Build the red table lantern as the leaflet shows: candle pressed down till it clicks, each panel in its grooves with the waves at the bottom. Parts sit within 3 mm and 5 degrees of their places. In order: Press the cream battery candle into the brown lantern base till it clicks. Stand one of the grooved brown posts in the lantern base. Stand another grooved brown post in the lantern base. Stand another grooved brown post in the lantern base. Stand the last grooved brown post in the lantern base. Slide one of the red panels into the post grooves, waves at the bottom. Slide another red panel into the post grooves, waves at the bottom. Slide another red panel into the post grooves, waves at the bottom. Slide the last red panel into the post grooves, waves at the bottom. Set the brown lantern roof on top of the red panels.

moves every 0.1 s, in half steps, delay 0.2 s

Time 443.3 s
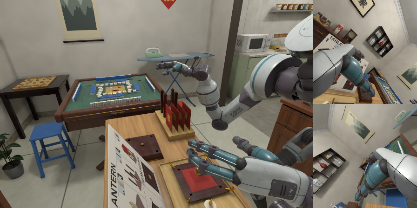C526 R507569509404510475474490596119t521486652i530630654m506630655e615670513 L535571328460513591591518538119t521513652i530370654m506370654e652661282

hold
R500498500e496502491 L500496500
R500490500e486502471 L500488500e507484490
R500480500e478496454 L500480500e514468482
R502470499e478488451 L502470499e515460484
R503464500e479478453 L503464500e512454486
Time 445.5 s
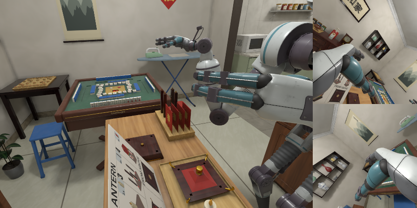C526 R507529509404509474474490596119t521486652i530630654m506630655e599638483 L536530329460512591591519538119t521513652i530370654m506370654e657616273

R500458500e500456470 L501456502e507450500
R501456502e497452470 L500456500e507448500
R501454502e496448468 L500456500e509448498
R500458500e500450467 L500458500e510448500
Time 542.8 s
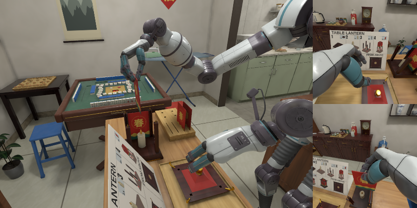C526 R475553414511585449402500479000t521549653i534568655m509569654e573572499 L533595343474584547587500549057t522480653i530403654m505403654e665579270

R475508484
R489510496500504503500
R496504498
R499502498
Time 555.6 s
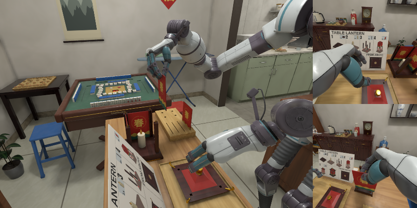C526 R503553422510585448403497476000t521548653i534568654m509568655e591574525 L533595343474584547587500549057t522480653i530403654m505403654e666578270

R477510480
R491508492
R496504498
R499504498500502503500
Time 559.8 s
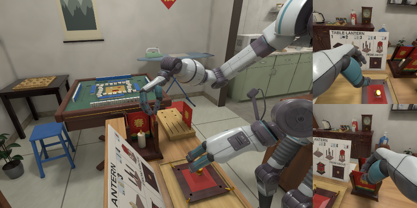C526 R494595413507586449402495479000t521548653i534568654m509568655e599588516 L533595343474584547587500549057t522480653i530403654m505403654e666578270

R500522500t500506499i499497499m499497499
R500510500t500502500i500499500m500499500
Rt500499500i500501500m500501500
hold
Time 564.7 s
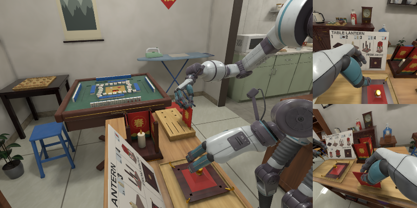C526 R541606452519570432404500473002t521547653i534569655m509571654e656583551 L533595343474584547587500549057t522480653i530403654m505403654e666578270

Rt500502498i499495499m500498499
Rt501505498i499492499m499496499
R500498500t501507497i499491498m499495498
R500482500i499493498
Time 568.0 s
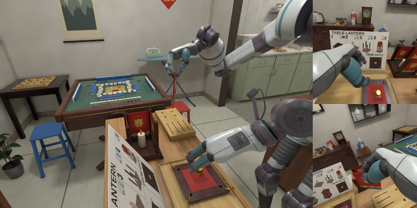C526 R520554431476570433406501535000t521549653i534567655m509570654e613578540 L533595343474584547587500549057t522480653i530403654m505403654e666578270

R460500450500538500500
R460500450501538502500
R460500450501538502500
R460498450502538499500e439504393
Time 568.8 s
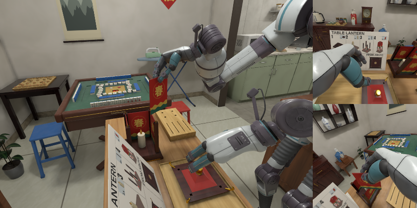C526 R501554412445570456438501579000t521549653i534567655m509570654e586587495 L533595343474584547587500549057t522480653i530403654m505403654e666578270

R466498455501532502500e476494398
R466500458500530500500e503518368
R466498458500530500500e522524346
R475506464502526499500e520514374
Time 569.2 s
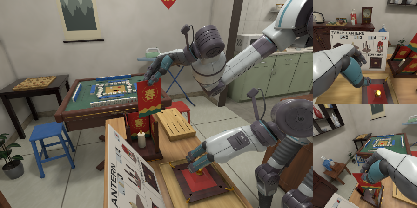C526 R492554403435570471461501592000t521549653i534567655m509570654e578586474 L533596343474584547587500549057t522480653i530403654m505403654e666579270

R484510475503518500500e510504430
R490510490501510502500e504500472
R494508499500506503500
R497504500
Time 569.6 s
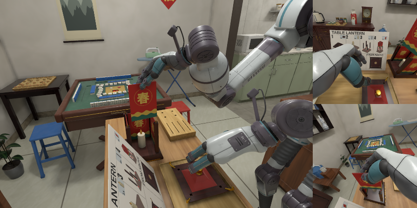C526 R486555396431571484478501597000t521549653i534567655m509570654e581589449 L533596343474584547587500549057t522480653i530403654m505403654e666578270

R500504497
R500502497
hold
R500502500
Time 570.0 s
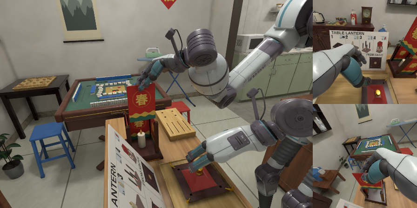C526 R485556396430570485480501598000t521549653i534567655m509570654e582589448 L533595343474584547587500549057t522480653i530403654m505403654e666578270

hold
hold
hold
R496500498500508500500e505500476
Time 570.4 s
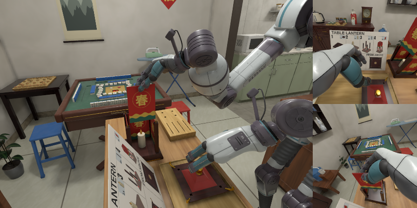C526 R485556396430570485480501598000t521549653i534567655m509570654e582589447 L533595343474584547587500549057t522480653i530403654m505403654e666578270

R492504493500512500500e507500457
R496510491500508500500e509502468
R499514496
R500510503500502500500
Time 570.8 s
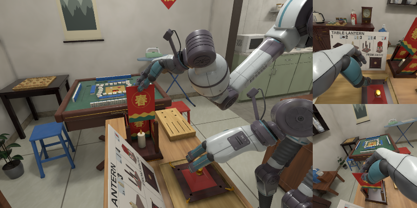C526 R484557395430570488485501599000t521549653i534567655m509570654e583589443 L533595343474584547587500549057t522480653i530403654m505403654e666578270

R500508503
R500504500
hold
hold
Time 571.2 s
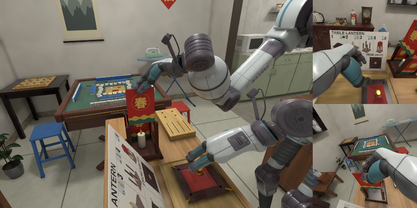C526 R484559395430570490487501599000t521549653i534567655m509570654e584590442 L533595343474584547587500549057t522480653i530403654m505403654e666578270

R500500500
hold
hold
R500500500
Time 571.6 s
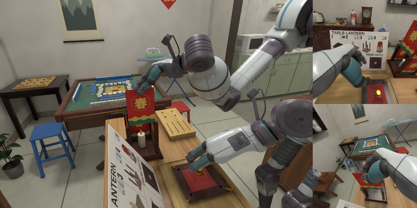C526 R484559395430570490487501599000t521549653i534567655m509570654e584590442 L533595343474584547587500549057t522480653i530403654m505403654e666578270

R500502500500498500500
R500506500
R498508501
R500506500
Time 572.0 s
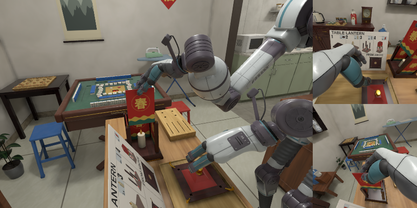C526 R484560395430570489486501599000t521549653i534567655m509570654e585590442 L533595343474584547587500549057t522480653i530403654m505403654e666578270

R500506500
hold
R500504500t502507498i499495498
hold
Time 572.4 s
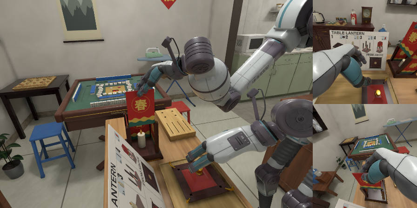C526 R484561395430570489486501599000t521549653i534567655m509570654e585591442 L533595343474584547587500549057t522480653i530403654m505403654e666578270

hold
hold
R500518500
R500540500
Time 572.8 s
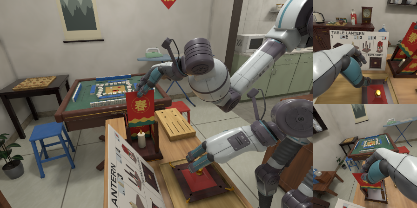C526 R484562395430570489486501599000t521549653i534567654m509570654e586591442 L533595343474584547587500549057t522480653i530403654m505403654e666578270

R500564500e524524512
R497576500e528526517
R498586501499500498500e534530515
R500588500e535530514
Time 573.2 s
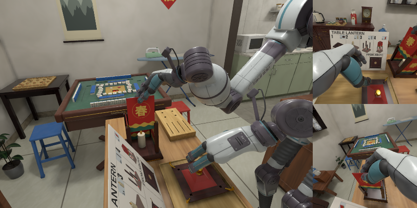C526 R484570395430570489486501599000t521549653i534567654m509570654e589594444 L533595343474584547587500549057t522480653i530403654m505403654e666578270

R502586499e532526513
R500578500e530522513
R500560500e523516508
R500544500e516512505
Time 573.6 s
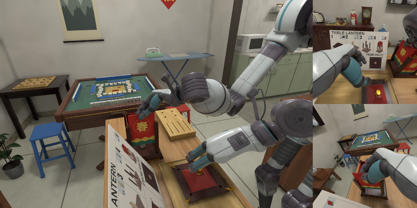C526 R484589395430571489486502599000t521549653i534567654m509570654e596601447 L533595343474584547587500549057t522480653i530403654m505403654e666579270

R500528500e511508504
R500522500t501505499i499496499m499497499e508506504
Rt500502500i500499500m500499500
Rt500499500i500501500m500501500
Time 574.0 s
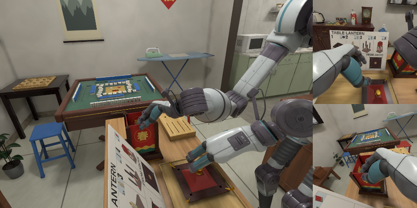C526 R484600395430571489486502599000t521549653i534567654m509570654e600603448 L533595343474584547587500549057t522480653i530403654m505403654e666579270

hold
R500502500i500501500m500501500
Rt500499500i500501500m500501500
Rt500497500i500503500m500503500
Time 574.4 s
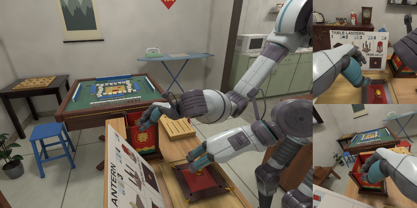C526 R484601395430571489486502599002t521547653i534568655m509571654e600604448 L533595343474584547587500549057t522480653i530403654m505403654e666578270

Rt500494500i500506500m500505500
hold
R500500500m500502500
hold
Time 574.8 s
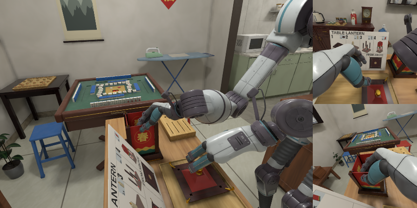C526 R484601395430571489486502599010t521543653i534572655m509575654e600604448 L533595343474584547587500549057t522480653i530403654m505403654e666579270

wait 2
Li500499501
Lt500506502i499493502m501510496
Lt500517502i496481502m501531479
Lt500525500i493477499m502540455
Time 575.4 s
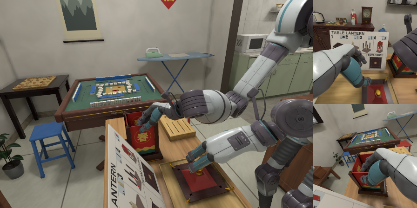C526 R484601395430571489486502599014t521541653i534574655m509576654e600604448 L533595343474584547587500549057t522480653i530403655m505403654e666579270

Lt500524498i493480497m502528449
Lt500517497i496486496m502511468
Li498492498m501503487
Lm500500493
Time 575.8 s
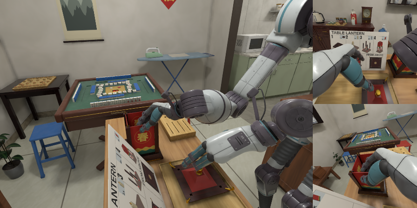C526 R484601395430571489486502599014t521541653i534574655m509576654e600604448 L533595343474584547587500549073t521505654i523379655m508444610e666579270

hold
hold
R500476500 L501508504500502500500t500493502i500502501
R501450502 L503514510t500489502i500506502
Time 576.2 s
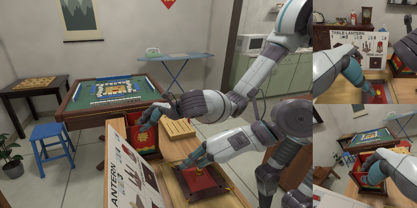C526 R484601395430571489486502599014t521541653i534574655m509576654e600604448 L533595343474584547587500549085t521513652i522370653m508446594e666579270

R502438503 L505518514t500487501i500508502
R504444512500498500500e482488509 L506522515499502498500t500489500i500510501
R511460544500488497500e495502549 L506524518t500491499i500510500
R520478580502480496500e515516589 L506524521497502500500t500491500i500510500
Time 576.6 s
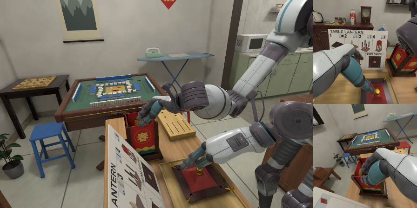C526 R484592395430571489486502599014t521541653i534574655m509576654e598602447 L533598345474584548588500548071t522503654i522376655m508446593e666580271

R527488600502476493500e527524610 L508528524497502500500t500490500i500510500
R528486604501474494500e531518614 L508526524497502500500t500489500i500510500
R530490603502472493500e535512619 L510530523t500490500i500510500
R529488601504472495500e536504618 L508532521499502498500t500491500i500510500
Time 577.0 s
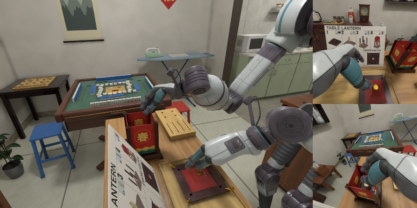C526 R488586409434573481474501596014t521541653i534575655m509576654e600604463 L535603349476585547589500546053t522491653i522390655m508446593e667582273

R529488601504474495500e538498617 L507530522497504500500t500491500i500510500
R527490602504474495500e542490616 L507528522t500492500i500511500
R527490602504474495500e546484618 L507528522499502498500t500498499i500505499
R527488602504474495500e549476618 L507526520499502498500t501487497i502515497m501500497
